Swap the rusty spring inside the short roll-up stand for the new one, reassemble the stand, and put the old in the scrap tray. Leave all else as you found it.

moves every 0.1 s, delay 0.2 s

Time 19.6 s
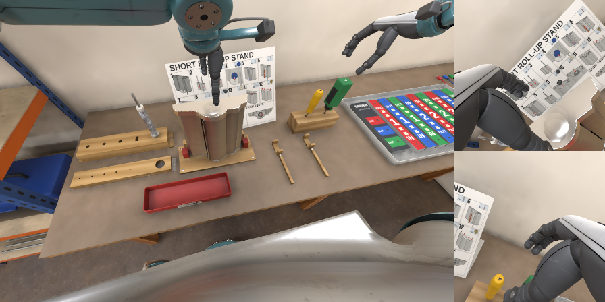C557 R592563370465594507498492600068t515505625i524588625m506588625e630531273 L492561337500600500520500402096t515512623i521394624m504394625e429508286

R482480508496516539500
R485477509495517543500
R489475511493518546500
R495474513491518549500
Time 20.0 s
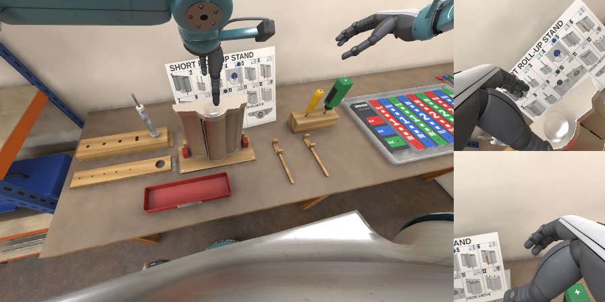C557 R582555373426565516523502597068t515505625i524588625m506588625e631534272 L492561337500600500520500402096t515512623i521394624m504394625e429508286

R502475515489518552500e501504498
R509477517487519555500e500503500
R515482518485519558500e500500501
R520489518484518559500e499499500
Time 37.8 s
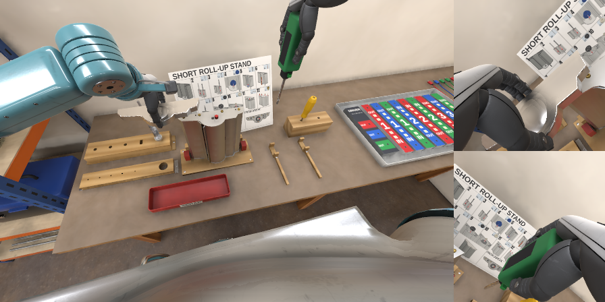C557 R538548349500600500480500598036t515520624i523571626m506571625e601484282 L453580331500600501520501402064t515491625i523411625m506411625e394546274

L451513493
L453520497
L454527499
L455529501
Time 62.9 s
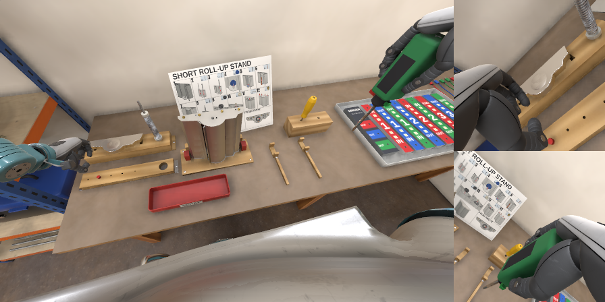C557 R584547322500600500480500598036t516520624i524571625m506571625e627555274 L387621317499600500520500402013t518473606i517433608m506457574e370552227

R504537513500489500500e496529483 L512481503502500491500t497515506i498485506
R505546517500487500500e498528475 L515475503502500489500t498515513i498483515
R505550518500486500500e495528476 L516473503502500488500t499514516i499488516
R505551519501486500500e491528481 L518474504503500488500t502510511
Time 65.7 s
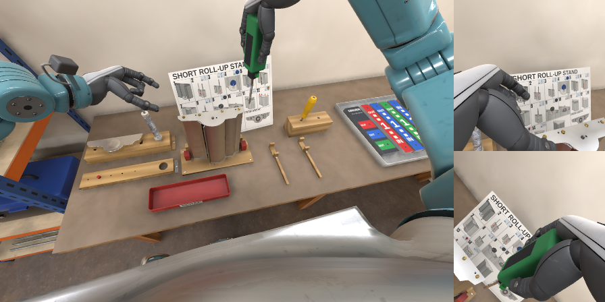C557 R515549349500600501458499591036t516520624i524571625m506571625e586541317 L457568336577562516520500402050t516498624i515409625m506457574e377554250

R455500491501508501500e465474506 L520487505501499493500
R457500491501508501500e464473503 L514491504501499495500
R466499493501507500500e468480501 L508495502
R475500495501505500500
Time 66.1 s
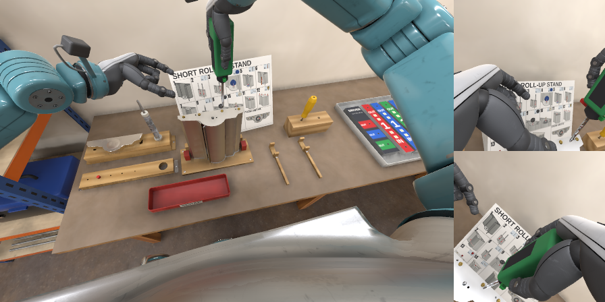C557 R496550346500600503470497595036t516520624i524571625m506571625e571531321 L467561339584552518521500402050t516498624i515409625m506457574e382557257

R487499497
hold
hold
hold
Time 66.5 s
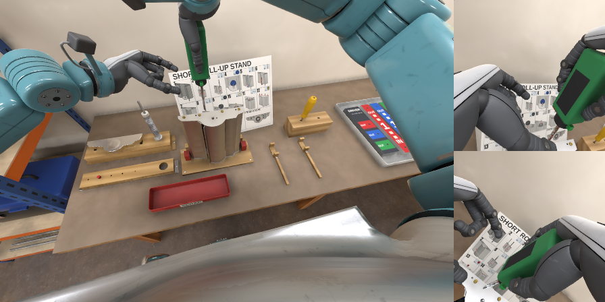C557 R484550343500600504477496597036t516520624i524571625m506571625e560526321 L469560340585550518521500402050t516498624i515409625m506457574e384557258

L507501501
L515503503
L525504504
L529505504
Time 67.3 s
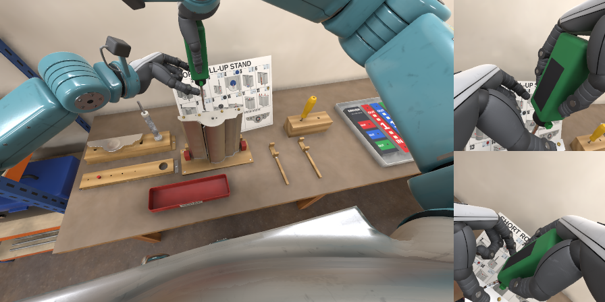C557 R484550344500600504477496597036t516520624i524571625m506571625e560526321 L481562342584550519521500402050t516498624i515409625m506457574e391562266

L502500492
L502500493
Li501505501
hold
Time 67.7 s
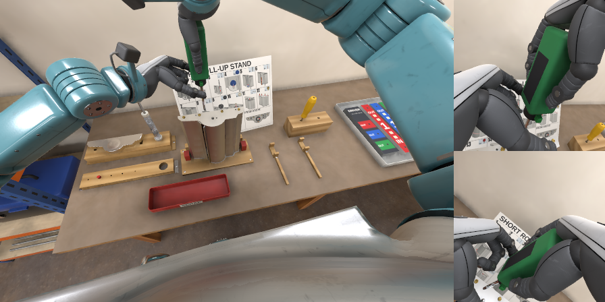C557 R484550343500600504477496597036t516520624i524570625m506571625e560526321 L484562339584550520522501402052t516498624i515405625m506457574e392563266

hold
L498500503
L494500506e496494500
L484500507
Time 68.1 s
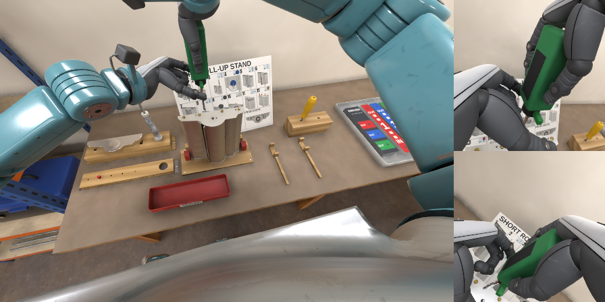C557 R484550343500600504477496597036t516520624i524570625m506571625e560526321 L484562338584550519522501402051t516498624i515408626m506457574e392564266

L473501506i500500499
L465505502500504500500
R499499499 L463510499499508501500i500499500
R493500499500497500500 L466516499499513501500t499500500
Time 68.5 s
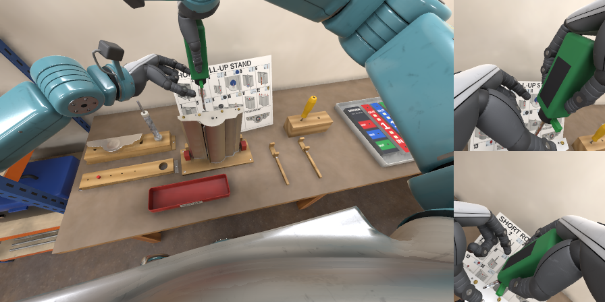C557 R484550343500600504477496597036t516520624i524571625m506571625e560526321 L476562341585550518521501402050t516498624i516410625m506457574e388561263

R485501500500492500500 L469520502500516500500
R476502499500487500500 L470521504500517500500
R470503498500483500500t502531491i498482494 L472522503500518500500
R471504498500484500500 L474522501500518500500
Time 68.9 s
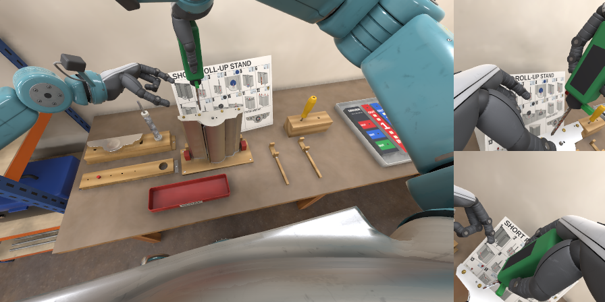C557 R480550343499600504469496595036t516520624i524571625m506571625e558526321 L461570341586551502502500400050t515498624i515409626m506457574e381556255

R476505498500486500500 L476521501500518500500
R484505499500490500500 L480516501500515500500
R491505500500495500500 L485512500501511500500
R496502499500498500500 L492506500
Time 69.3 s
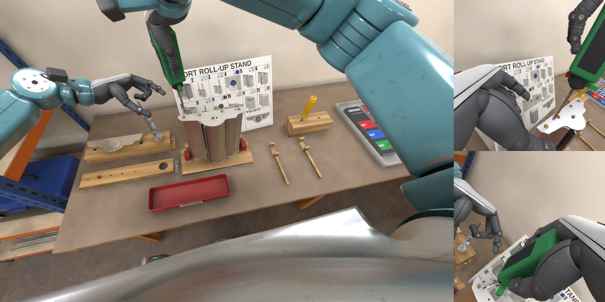C557 R469553342499600503449497586036t516520624i525570625m506571625e552528321 L450579341584550479476499403050t515498624i515409626m506457574e385562257

L498502500500502500500
hold
hold
R501501501
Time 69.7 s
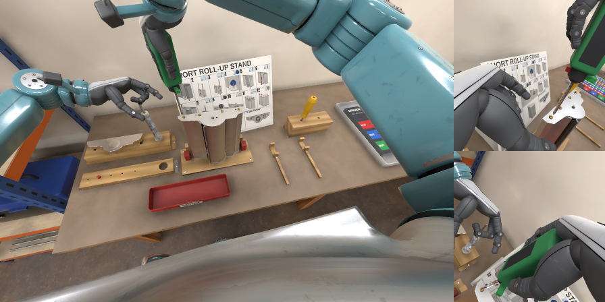C557 R467554342499600503446497584036t516520624i525570625m506571625e550529321 L447581340582550473469500405050t515498624i515409626m506457574e387564260

R502503502
R502505501
R501505500
R500506499
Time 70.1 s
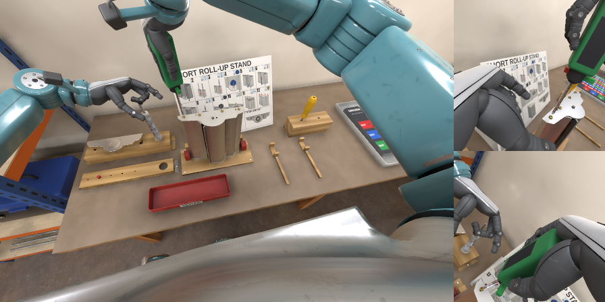C557 R467555343499600503446497584036t516520624i525570625m506571625e551530321 L447581340582550473469500405050t515498624i515409626m506457574e387564260

R500507500
R500507500
R500509500
R500509501
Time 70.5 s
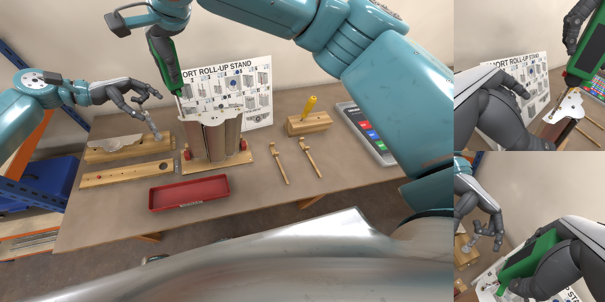C557 R467557343499600504446496584036t516520624i525570625m506571625e551531322 L447581341582550473469500405050t515498624i515409626m506457574e387564260

R500509501
hold
hold
hold
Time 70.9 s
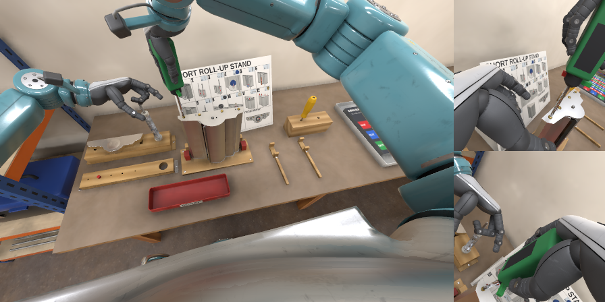C557 R467557343498600504446496584036t516520624i525570625m506571625e551531322 L447581341582550473469500405050t515498624i515409626m506457574e387564260

hold
hold
hold
hold
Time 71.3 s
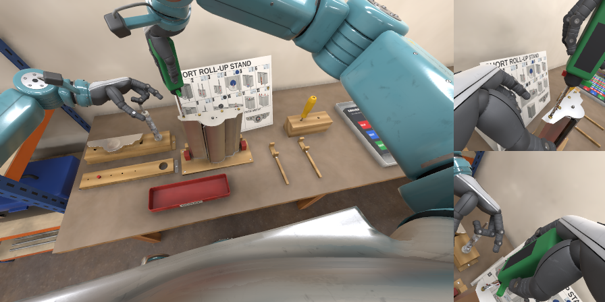C557 R467557343498600504446496584036t516520624i525570625m506571625e551531322 L447581341582550473469500405050t515498624i515409626m506457574e387564260

hold
R500509501
Rt502532490i497485496m499485495
hold
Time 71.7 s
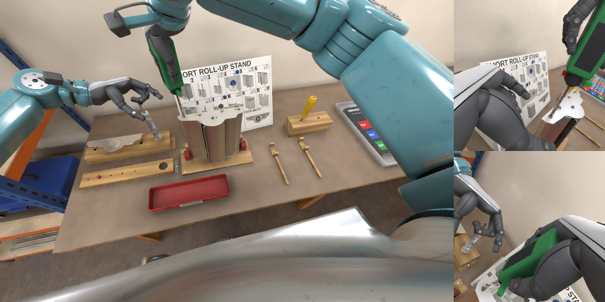C557 R467556343498600504446496584036t516520624i525570625m506571625e551531322 L447581341582550473469500405050t515498624i515409626m506457574e387564260

R501509501
R501509501
hold
hold
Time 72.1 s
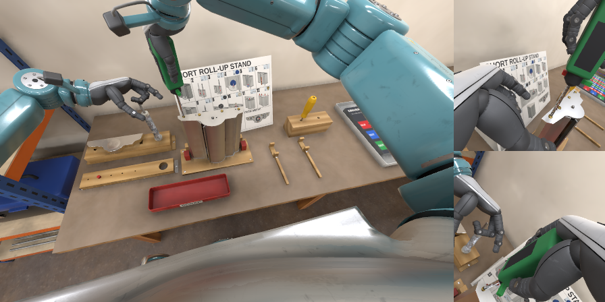C557 R467556343498600503446496584036t516520624i523571625m506571625e551531322 L447581341582550473469500405050t515498624i515409626m506457574e387564260

R501509501
hold
hold
hold
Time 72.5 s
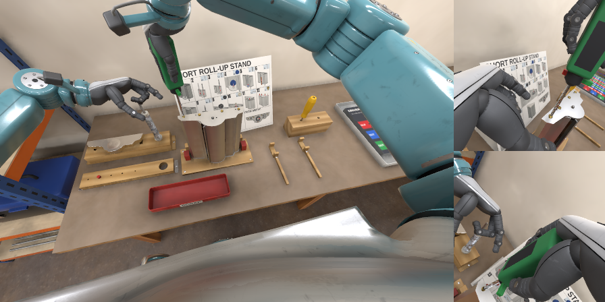C557 R467556343498600503446496584036t516520624i523571625m506571625e551531322 L447581341582550473469500405050t515498624i515409626m506457574e387564260

hold
hold
hold
hold
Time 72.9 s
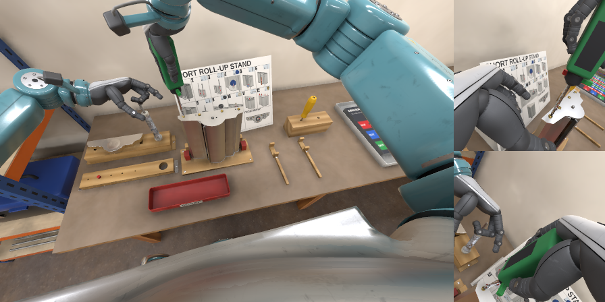C557 R467556343498600504446496584036t516520624i523571625m506571625e551531322 L447581341582550473469500405050t515498624i515409626m506457574e387564260

R500505501e501499500
R500501501e501497500
R500497501e500497500
R500494500e500495499
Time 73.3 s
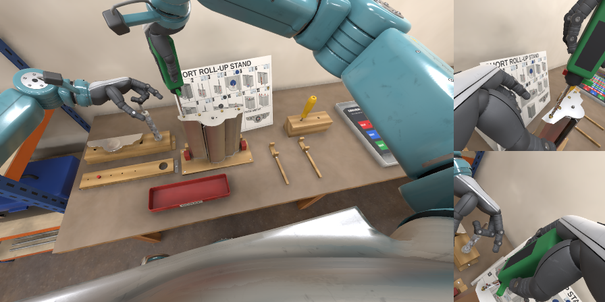C557 R467556343499600503446497584036t516520624i523571625m506571625e551530321 L447581340582550473469500405050t515498624i515409626m506457574e387564260

R501492500t501531490
R502492500
R508495501
R514495503
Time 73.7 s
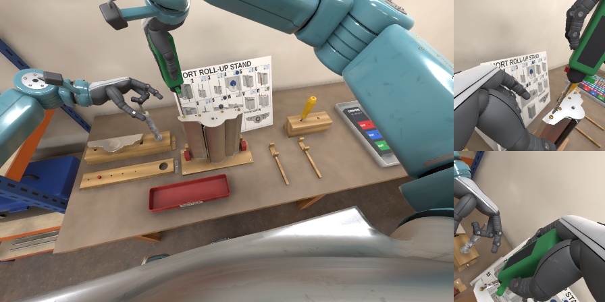C557 R467554343499600503446497584036t516520624i523571625m506571625e551529321 L447581341582550473469500405050t515498624i515409626m506457574e387564260

R521498504
R524501504
R519503503500499500500
R512503502
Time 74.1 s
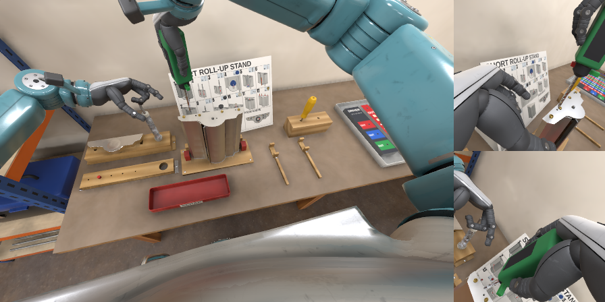C557 R474553344499600503446497584036t515520624i523571625m506571625e556529322 L447582341582550473469500405050t515498624i515409626m506457574e387564260

R506501501
hold
hold
hold
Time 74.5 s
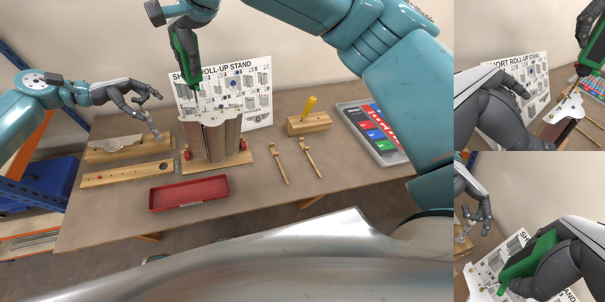C557 R479555345499600503446496584036t515520624i523571625m506571625e563531322 L447582341582550473469500405050t515498624i515409626m506457574e387564260

R500501500
R500503500
R500504499
R500505499
R500506500t500531491i499483496m500484494
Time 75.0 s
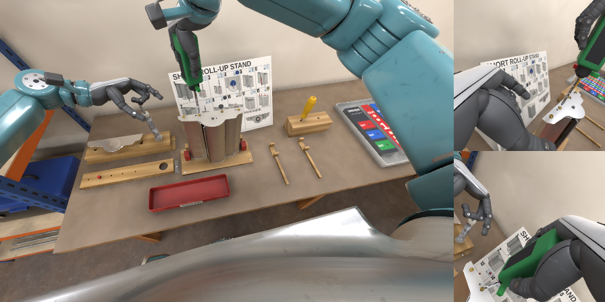C557 R479556345499600503446497584036t515520624i523571625m506571625e563532322 L447582341582550473469500405050t515498624i515409626m506457574e387564260

R500507500
R500507500
R500509500500500499500
hold
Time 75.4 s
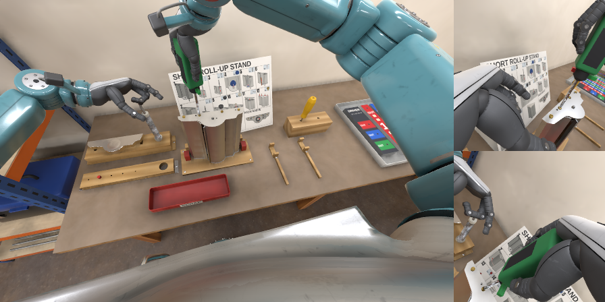C557 R479557345498600504446496584036t514520624i524571625m506571625e563533322 L447582341582550473469500405050t515498624i515409626m506457574e387564260

hold
hold
hold
hold
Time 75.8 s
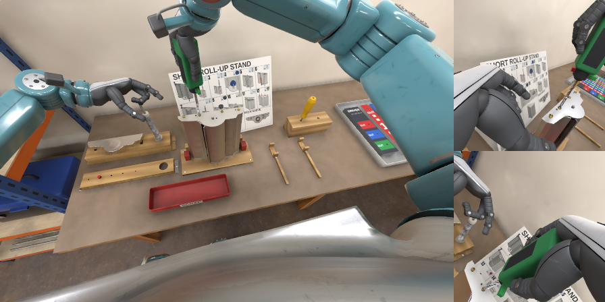C557 R479557345499600504446496584036t514520624i524571625m506571625e563533322 L447582341582550473469500405050t515498624i515409626m506457574e387564261

hold
Rt502531491i498484496
hold
hold
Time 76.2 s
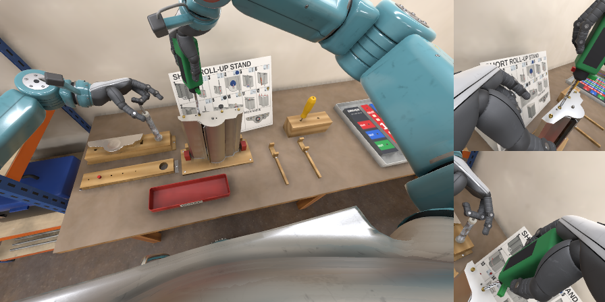C557 R479557345498600504446496584036t514520624i524571625m506571625e563533322 L447582341582550473469500405050t515498624i515409626m506457574e387564261

hold
R501509501
hold
R501509501
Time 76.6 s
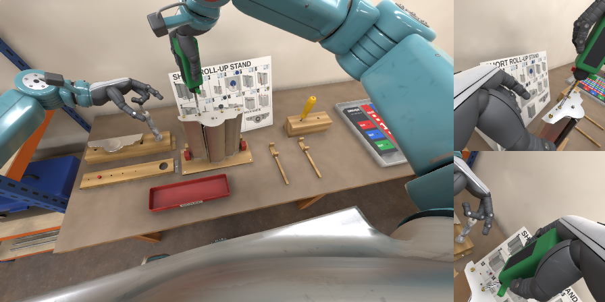C557 R479557345498600504446496584036t514520624i524571625m506571625e563533322 L447582341582550473469500405050t515498624i515409626m506457574e387564261

hold
R500509501
Rt503531491
hold
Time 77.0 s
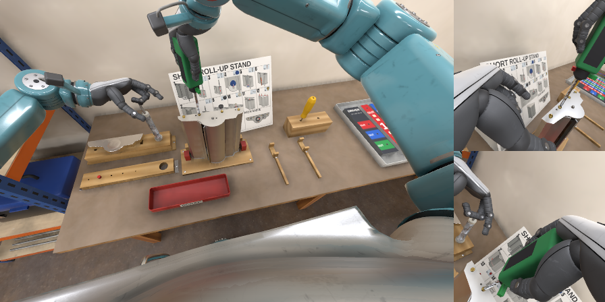C557 R479557345498600504446496584036t514520624i524571625m506571625e563533322 L447582341582550473469500405050t515498624i515409626m506457574e387564261

hold
hold
hold
R501509500
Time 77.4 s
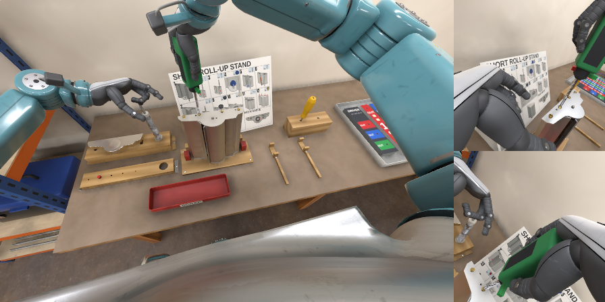C557 R479557345499600504446496584036t515520624i524571625m506571625e563533322 L447582341582550473469500405050t515498624i515409626m506457574e387564261

hold
hold
hold
hold
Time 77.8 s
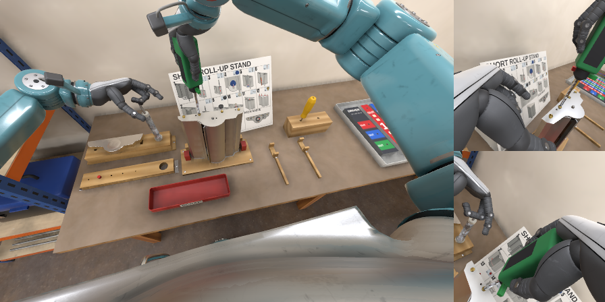C557 R479557345499600504446496584036t515520624i524571625m506571625e563533322 L447582341582550473469500405050t515498624i515409626m506457574e387564261

hold
hold
hold
R500505501
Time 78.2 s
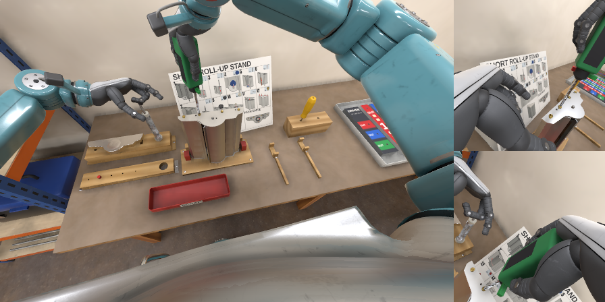C557 R479557345499600504446495584036t515520624i524571625m506571625e563533322 L447582341582550473469500405050t515498624i515409626m506457574e387564261

R501501501
R500497500
R500494500
R500492500
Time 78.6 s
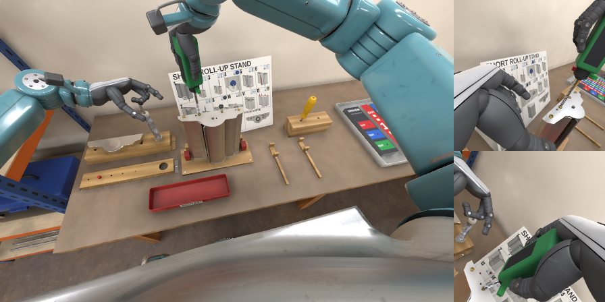C557 R479557345499600504446496584036t515520624i524571626m506571625e563532322 L447582341582550473469500405050t515498624i515409626m506457574e388564260

R502492500
R507493501
R514494503
R522497505e523498498
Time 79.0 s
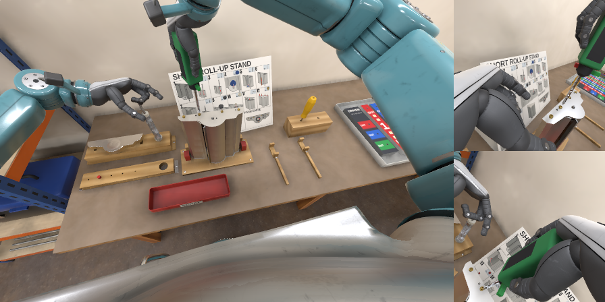C557 R480554345500600504446497584036t515520624i524571626m506571625e562531322 L447581341582550473469500405050t515498624i515409626m506457574e388564260

R527500506
R528501506
R525502505500499500500
R519502504
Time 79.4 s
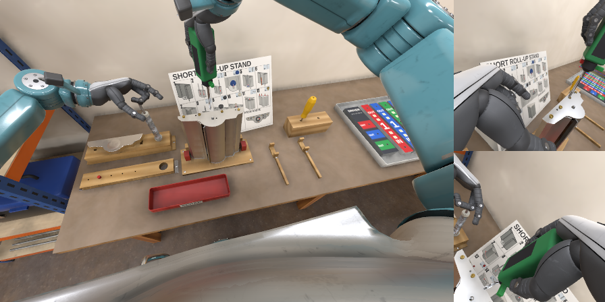C557 R489553347499600504446496584036t515520624i524571626m506571625e570531321 L447581341582550473469500405050t515498624i515409626m506457574e387564260

R513502503
hold
hold
hold
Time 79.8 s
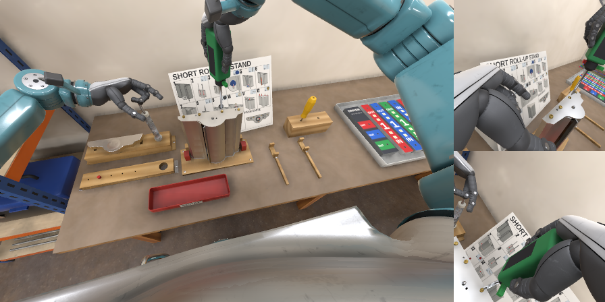C557 R497555349499600504445496583036t515520624i524571626m506571625e579533319 L447581341582550473469500405050t515498624i515409626m506457574e387564260

hold
R501501500
R501503500
R500504500
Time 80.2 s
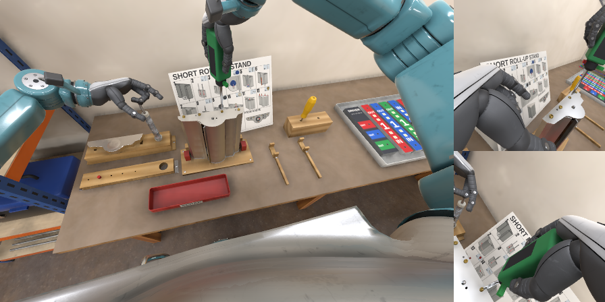C557 R497555349499600504445496583036t515520624i524571626m506571625e579533319 L447582341582550473469500405050t515498624i515409626m506457574e387564260

R499505499
R500506499
R500507500
R500507500
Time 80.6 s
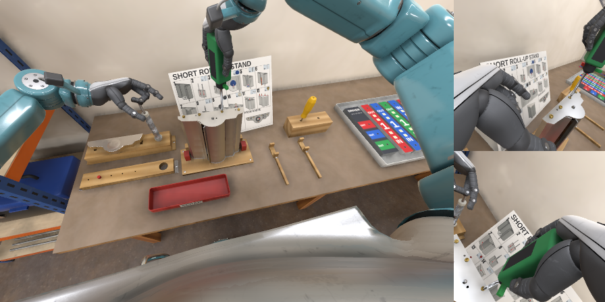C557 R497557349499600504445496583036t515520624i524571626m506571625e579534319 L447582341582550473469500405050t515498624i515409626m506457574e387564260

R500509500
R500510500
hold
hold
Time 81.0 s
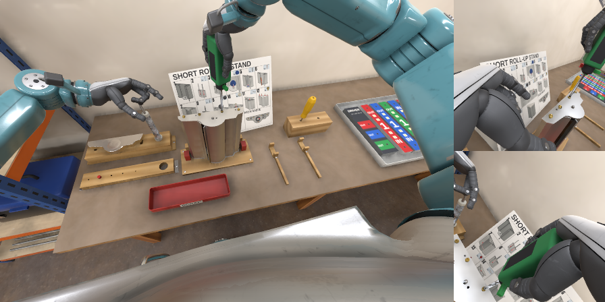C557 R497558349499600505445495583036t515520624i524571626m506571625e580535320 L447582341582550473469500405050t515498624i515409626m506457574e387564261

hold
hold
hold
hold
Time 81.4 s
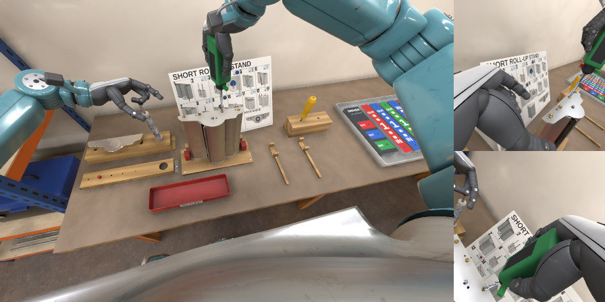C557 R497558349499600505445495583036t515520624i524571626m506571625e580535320 L447582341582550473469500405050t515498624i515409626m506457574e387564261

R501508501
hold
hold
hold
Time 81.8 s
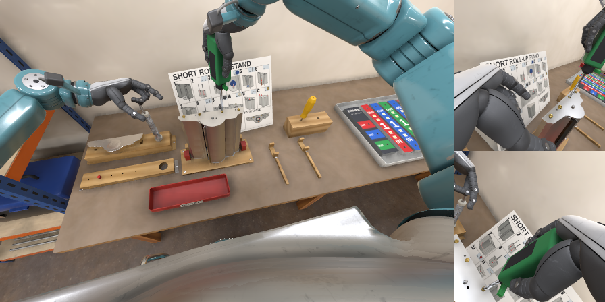C557 R497557349499600505445495583036t515520624i524571626m506571625e580535320 L447582341582550473469500405050t515498624i515409626m506457574e387564261

R500508500
hold
hold
R501508500
